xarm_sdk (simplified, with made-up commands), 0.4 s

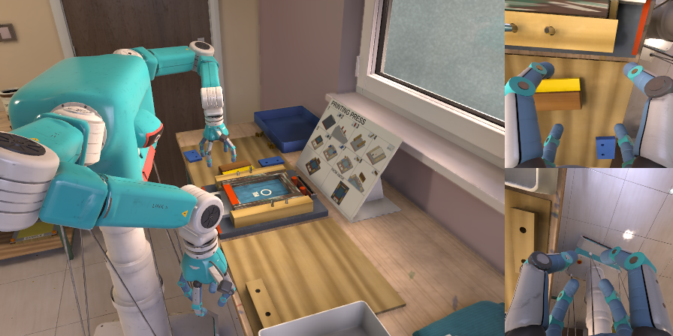R 272 -441 122, 0 0 -100, -94 34 0, 40, tips 0 -27 123, 27 0 123, 0 27 123, -27 0 123. L 308 216 104, 1 0 -100, -50 -87 -1, 104, tips 0 59 123, 59 0 123, 0 -59 123, -59 0 124. Base. Camera 321 -985 703, 8 87 -48, 99 -11 -3
right.set_servo_cartesian([271.6, -440.7, 122.3, 179.8, 0.0, -109.7])
right.set_gripper_position(272)
right.move_thumb(0.0, -26.6, 123.3)
right.move_index(27.1, 0.0, 123.2)
right.move_middle(0.0, 27.1, 123.2)
right.move_ring(-26.9, 0.0, 123.0)
left.set_servo_cartesian([308.4, 215.7, 104.3, -179.5, -0.4, -29.9])
left.set_gripper_position(702)
left.move_thumb(0.0, 58.7, 123.2)
left.move_index(58.8, 0.0, 123.3)
left.move_middle(0.0, -58.9, 123.4)
left.move_ring(-58.7, 0.0, 123.7)
base.move(0.0, 0.0, 0.0)

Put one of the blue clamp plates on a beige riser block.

right.set_servo_cartesian([271.2, -440.7, 122.5, 179.8, 0.0, -109.7])
right.set_gripper_position(273)
right.move_thumb(0.0, -26.4, 122.5)
right.move_middle(0.0, 27.0, 123.3)
right.move_ring(-27.2, 0.0, 123.3)
left.set_servo_cartesian([277.3, 296.2, 104.8, -179.5, -0.4, -28.5])
left.set_gripper_position(704)
left.move_thumb(0.0, 59.0, 123.1)
left.move_index(59.2, 0.0, 123.3)
left.move_middle(0.0, -59.3, 123.3)
left.move_ring(-59.1, 0.0, 123.6)
base.move(0.1, 0.0, 0.0)
